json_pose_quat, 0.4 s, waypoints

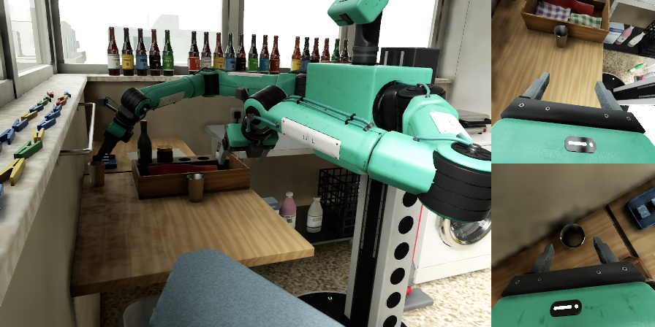R 772 -373 112, 50 -21 -84, -38 -93 1, 78. L 475 88 198, -4 -71 -71, -100 6 0, 89. Camera 827 925 450, -38 -88 -28, -92 39 3
{"right": {"position": [0.772, -0.373, 0.112], "rotation": [0.058, 0.941, -0.185, 0.278], "gripper": 0.078}, "left": {"position": [0.475, 0.088, 0.198], "rotation": [0.278, 0.634, -0.671, 0.265], "gripper": 0.089}}

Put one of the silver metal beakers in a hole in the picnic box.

{"right": {"position": [0.795, -0.381, 0.070], "rotation": [0.058, 0.940, -0.185, 0.281], "gripper": 0.072}}
